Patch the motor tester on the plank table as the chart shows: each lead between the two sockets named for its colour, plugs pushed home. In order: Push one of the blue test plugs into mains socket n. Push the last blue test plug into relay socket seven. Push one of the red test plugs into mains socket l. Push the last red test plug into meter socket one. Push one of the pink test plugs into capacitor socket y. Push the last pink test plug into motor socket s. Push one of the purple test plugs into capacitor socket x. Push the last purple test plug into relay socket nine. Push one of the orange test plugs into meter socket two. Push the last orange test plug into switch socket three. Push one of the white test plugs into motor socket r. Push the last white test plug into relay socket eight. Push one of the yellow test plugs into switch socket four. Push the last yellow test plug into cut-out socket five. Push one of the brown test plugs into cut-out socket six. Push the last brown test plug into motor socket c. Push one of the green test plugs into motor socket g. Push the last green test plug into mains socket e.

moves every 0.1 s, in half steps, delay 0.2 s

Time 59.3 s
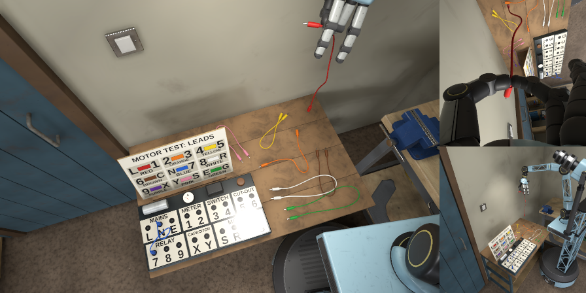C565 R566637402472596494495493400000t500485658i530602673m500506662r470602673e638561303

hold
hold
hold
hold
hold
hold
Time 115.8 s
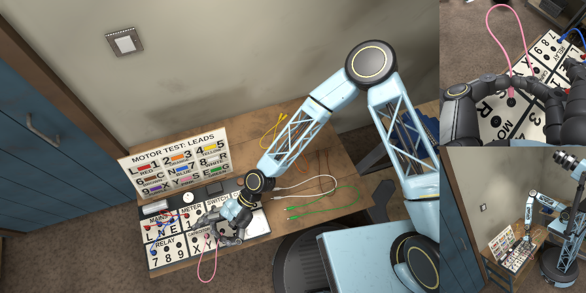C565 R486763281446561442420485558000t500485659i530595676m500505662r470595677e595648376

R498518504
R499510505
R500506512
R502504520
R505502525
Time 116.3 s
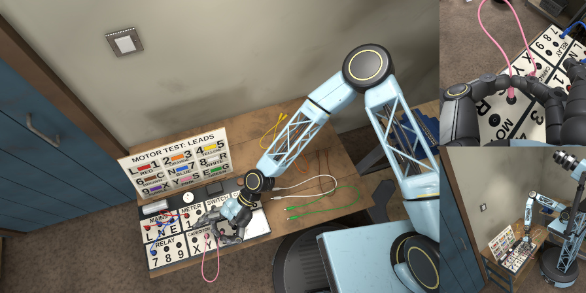C565 R486767282446561441420485557000t500485659i530595676m500505662r470595677e596652377

R505504527
R504508526
R502512520
R501514509
R499512503
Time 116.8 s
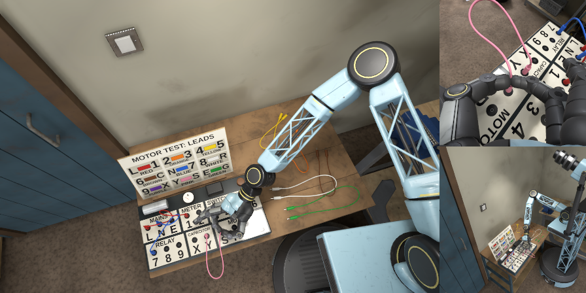C565 R488766287446561441420485558000t500485658i530595676m500505661r470595677e599650377

hold
hold
R498508501
R498510501
R500518500
R499526498
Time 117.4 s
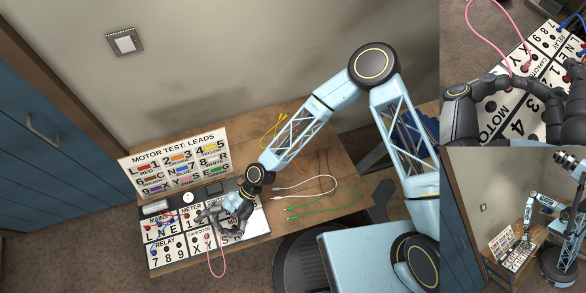C565 R488768288446561441420485558000t500485658i530595676m500505661r470595677e599652377

R499530498
R499536498
R498534497
R500532496
hold
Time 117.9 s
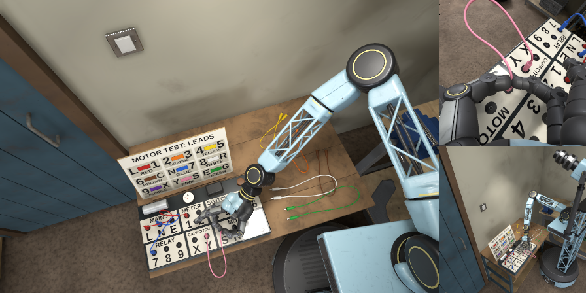C565 R488769287446561441420484557000t500486657i530595676m500507658r470595677e598653378

hold
hold
hold
R501526497
R501524497t500503499i500505498m500490498r500505498
R501518497t500496501i500517491m500502501r500517491
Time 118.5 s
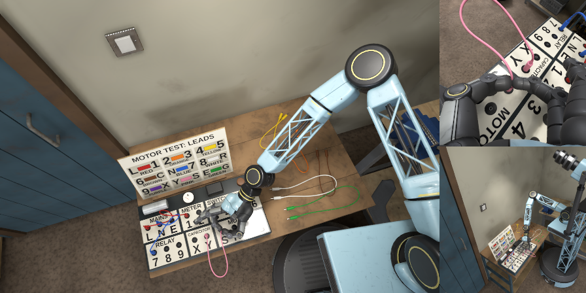C565 R487770287447561442419484557000t500487656i530595676m500508657r470595677e597653377

R501512497t500489502i500519489m500513503r500523486
R501504497t500488502i500521487m500516503r500519488
R502494499t500487503i500517487m500516503r500514490
R512478512m500508501r500510492
R526466524t500497501m500502500
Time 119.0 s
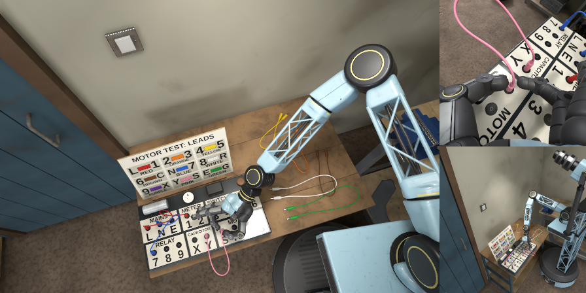C565 R487770287447561442420485557018t500479657i530616664m500520660r470617663e598653377

R547456535
R562450542t500501500
R573452552505496501500m500499500
R576458564510494501500
R574468577514490501500
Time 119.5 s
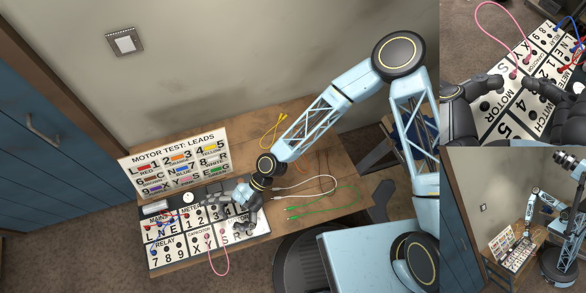C565 R499759295446561442420484558027t500474658i530624657m500524660r470625657e611643377

R572478590520486502500
R571490602527480502500
R570496612532478502500
R568498618533476501500
R568500618532474499500
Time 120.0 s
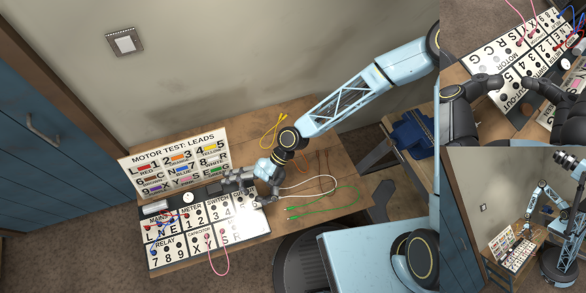C565 R519753319451571449414472543026t500474658i530624657m500524660r470625657e632623370

R566500619531474498500
R565500617531474498500
R560500616531472498500
R550504610530472496500
R531510603529474494500
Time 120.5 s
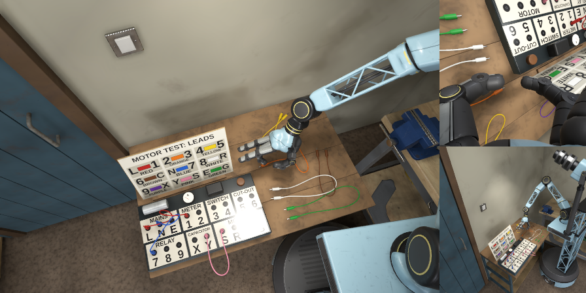C565 R538752350462584461408463512026t500474658i530624657m500524660r470625657e642611362

R510514594527476495500
R482522583525476495500
R460528573522478494500
R432534562520480495500
R412540552519480496500
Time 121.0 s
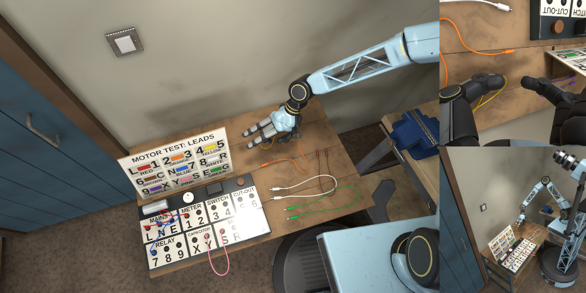C565 R542756376473593474407467482026t500474658i530624657m500524660r470625657e638609362

R393546543517482494500
R380550537517482494500
R372550532516482495500
R372550532516484495500
R383546530516486495500
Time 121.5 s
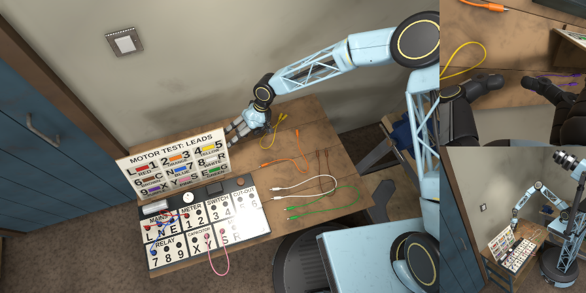C565 R517768389481597483411476461026t500474658i530623658m500524660r470625657e611620368

R401540525514488496500
R429528517511490498500
R457516510
R479506503504498500500
hold
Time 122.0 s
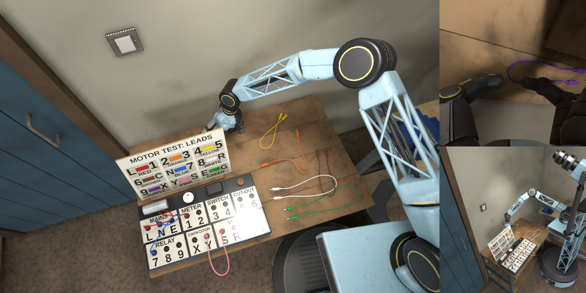C565 R492778397487599490415484449026t500474658i530624657m500524660r470625657e584635368

hold
R500500500
R500504500
R500520504502510496500
R503538510504522491500
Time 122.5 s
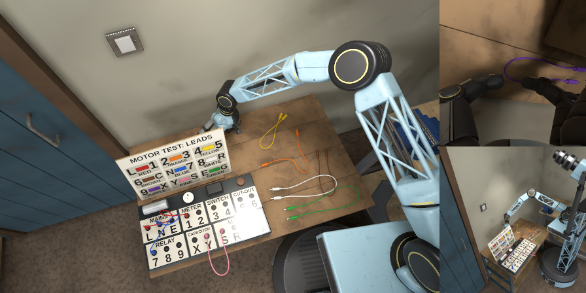C565 R491779397487599492416484449026t500474658i530624657m500524660r470625657e582636368

R503552510505522490500
R504556507505518492500t500501500m500498500
R503544505t500505500m500495500
R501526502502504499500m500495500
R502512499m500495500
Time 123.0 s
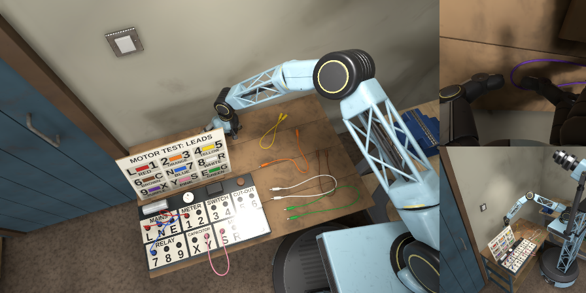C565 R491791399493600496408492462025t500474658i530624657m500523660r470625657e573641366

R498508497t500502501m500495500
Rt500502501m500495500
Rt500502501m500495500
Rt500503501m500495500
Rt500503501m500495500
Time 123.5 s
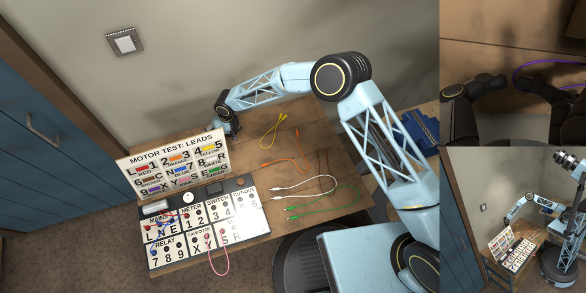C565 R492792400493600497407493463013t500479657i530624657m500515660r470625657e571643365

Rt500503501m500495500
Rt500503501m500495500
Rt500503501
Rt500503501m500495500
R498504497t500503501m500495500
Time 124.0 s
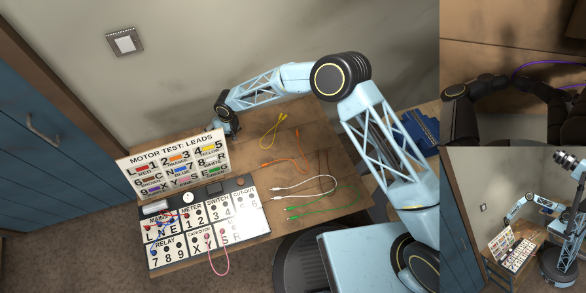C565 R492792400493600497407493463002t500483657i530624657m500508660r470625657e571643365

R501498497t500504501
R501486497t500504501
R501472497t500505500
R499458498t500505499
R500454500t500503498m500494496
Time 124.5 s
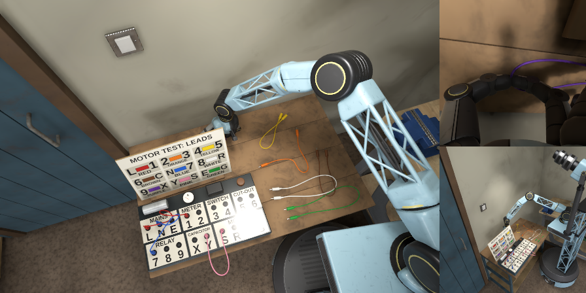C565 R492790399493600497407492463000t500487658i530624657m500506662r470625657e572642365

R501468502t500507495i500496503m500485490r500497503
Rt500512492i500494505m500478485r500493506
R500500500t500513491i500492506m500476483r500492507
Ri500492506r500492506
Ri500492506r500492506
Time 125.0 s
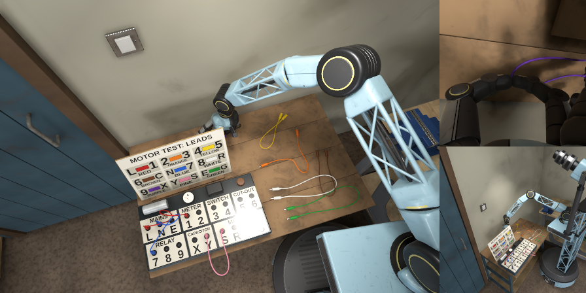C565 R492783399493600497407492463000t500488658i530620660m500506662r470621660e574636364

Ri500492505r500492506
Ri500492505r500492505
Ri500492505r500492505
Ri500494504r500495503
Ri500494504r500494503
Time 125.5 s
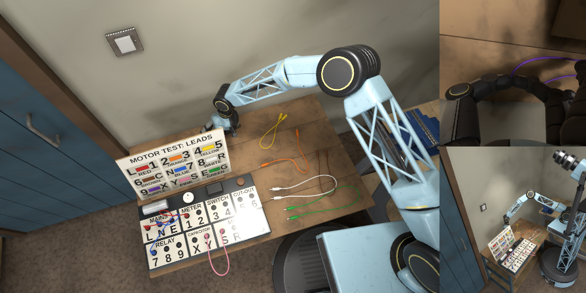C565 R492783399493600497407492463000t500488659i530609668m500506662r470609670e574636364

R508498498i500494504r500494503
R520496495i500493504
R543492490i500493504r500495503
R562490484501502497500i500494503r500495502
R583486478501504497500e543450498
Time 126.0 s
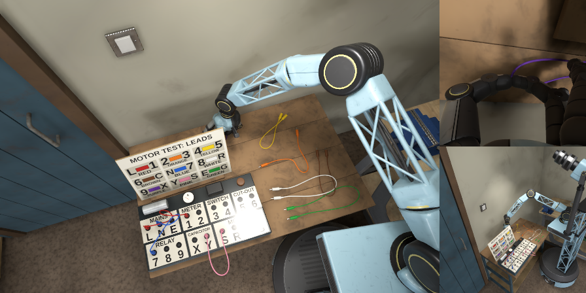C565 R495782398493600497407492463000t500488659i530599674m500506662r470601674e575634364

R596484473501504497500e551444495
R604482475501504497500r500498501
R603482473500502496500
R600484473500502496500
R601486477500504496500
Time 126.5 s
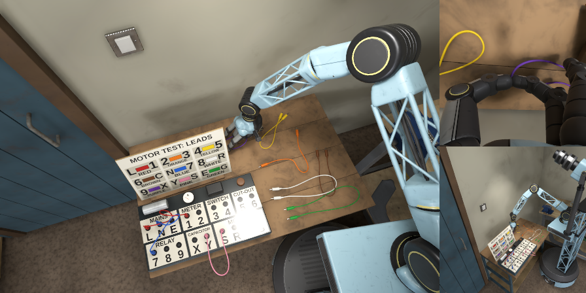C565 R519778392495600499406495466000t500488659i530595676m500506662r470595676e586620362

R591488488500504496500
R578492498
R563500516500504496500
R549504531
R530510547501502497500
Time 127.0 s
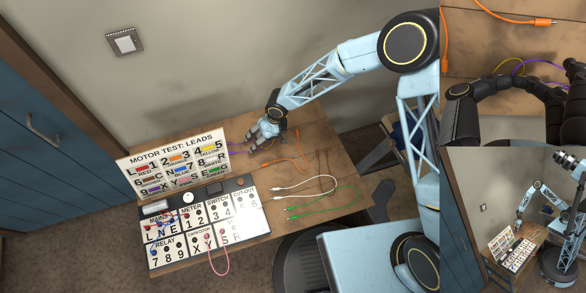C565 R543776388497600499405497468000t500488659i530595676m500506662r470594677e598608358

R516516562501502497500
R502522578
R490528588501502497500
R486534581
R488538561
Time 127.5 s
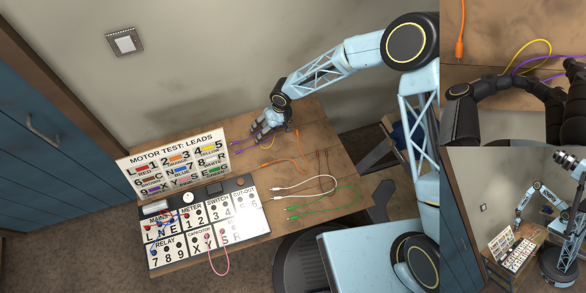C565 R549780404500600499405499470000t500488659i530595676m500506662r470594677e604614364

R494538536
R498534515
R499520503t500509493i500505497m500484487r500506497
Rt500497498i500507497m500501494r500514493
Rt500487500i500518490m500517498r500525485
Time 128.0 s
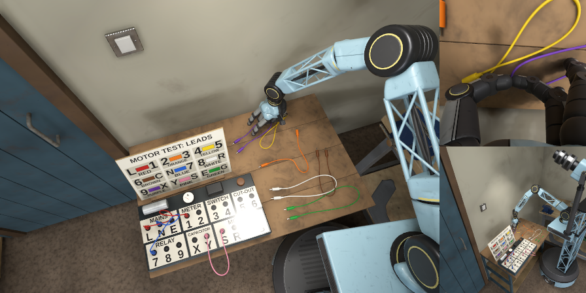C565 R547789416500600499404500471000t500488659i530595676m500506662r470595676e602629371

Rt500484501i500525484m500520499r500517489
R499500498i500523483m500519501r500514490
Rt500492500i500514489m500509500r500510492
Rt500497499m500503500
Ri500503497
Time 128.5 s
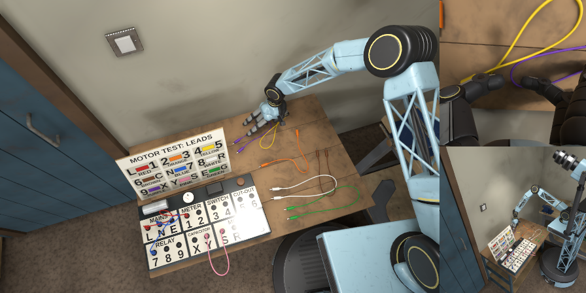C565 R547790416500600500404500471028t500474659i530622659m500525660r470619662e602629371

Ri500501499
hold
R500494500i500502498
R497488499i500502498
R493474497
R491462496e509478492
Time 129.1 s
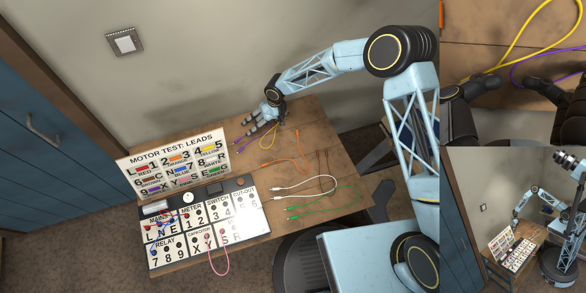C565 R547789416500600500404500471031t500472657i530623658m500526660r470625657e602628371

R483446494
R472434491t500501500i500502498m500499500
R457422486t500504500m500496500
R448416482t500502500i500501499m500496499r500499501
R444414480t500500501i500503498m500499500r500499500
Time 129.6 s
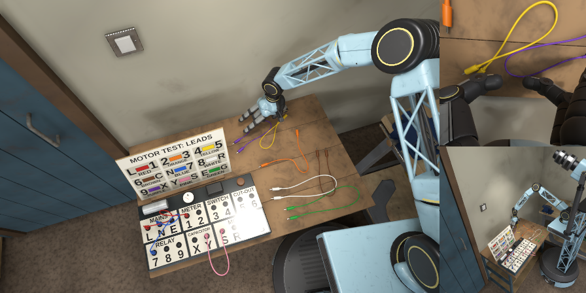C565 R542777414500600500404500471031t500472657i530623659m500526660r470625657e602621367

R442414481t500502500m500498500r500499500
R449422484t500503499i500501499m500494498r500498501
R457434486t500499500i500502498m500500501r500502499
R469454491t500501500i500501499m500499500
R481470495m500502501
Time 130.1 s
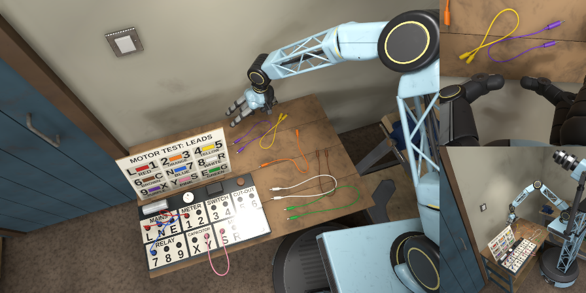C565 R528754410500600500404500471024t500475658i530624658m500522659r470623658e598608359

R491486496
Rt500501500
R500500500
hold
hold
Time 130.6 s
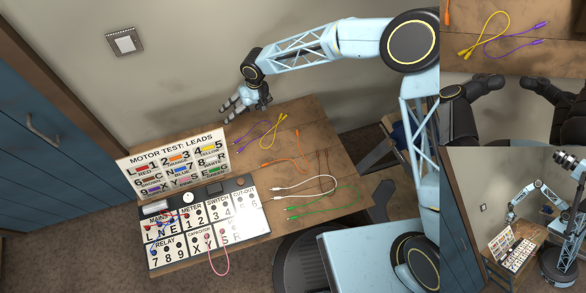C565 R523747408500600500404500471023t500476658i530625657m500522660r470625657e597605356

R504490495
R509476488
R518448475
R525424464
R532402453500498500500e548426448
R537388445
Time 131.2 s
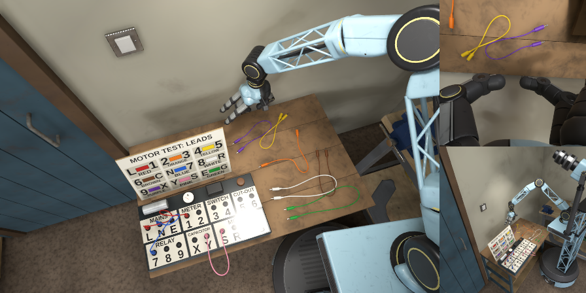C565 R525741406500600500404500471023t500476658i530625657m500522660r470625657e599600353

R541382443498498501500
R538382442497496499500
R534390447497490499500
R529402450496484500500
R521416453495474503500
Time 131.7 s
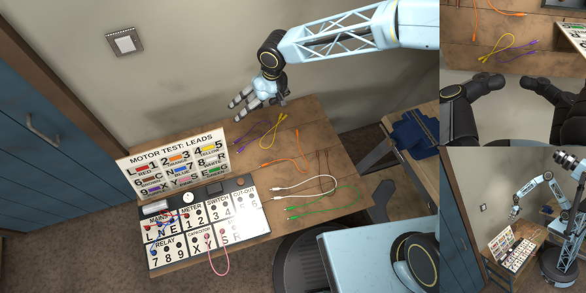C565 R534712391499600501405500468023t500476658i530625657m500522660r470625657e612578334

R512430458494466506500
R503448463494454506500
R495460468495444508500
R486476473496434512500
R479488477497426514500
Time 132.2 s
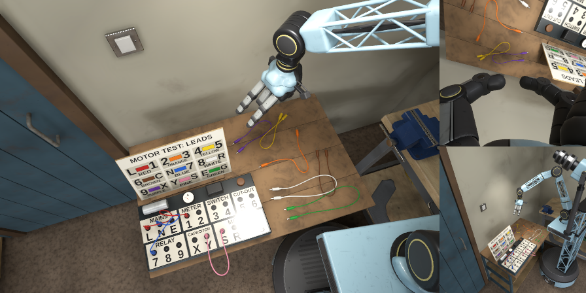C565 R538690379495600498418495443023t500476658i530625657m500522660r470625657e623567318

R477498481499422517500e545530548
R475504482500420519500
R475512485501426518500
R472524491503434517500
R470542497503444517500
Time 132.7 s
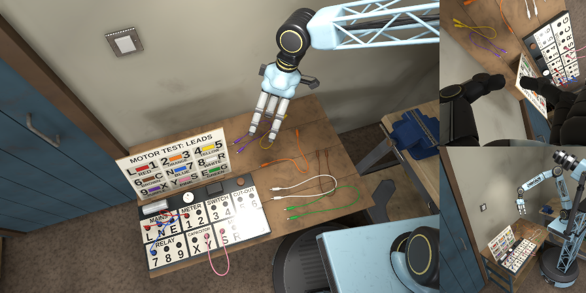C565 R533687372486598490475487404023t500476658i530625657m500522660r470625657e634572325

R473556505502454515500
R469570511503466512500
R466586518503474510500
R466602525501484506500
R468616533502494503500
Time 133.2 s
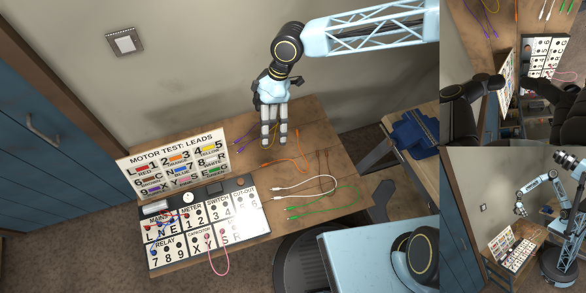C565 R525700373479596484526490404023t500476658i530625657m500522660r470625657e638587344

R468624536501498502500
R467626534
R467628538503500501500
R467628538
R466626537
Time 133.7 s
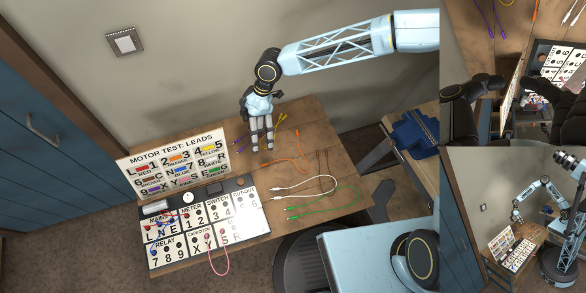C565 R516731381478596482535491407023t500476658i530625657m500522660r470625657e627608362

R466626537
R469618535503500501500
R475602532
R482574525
R489546516
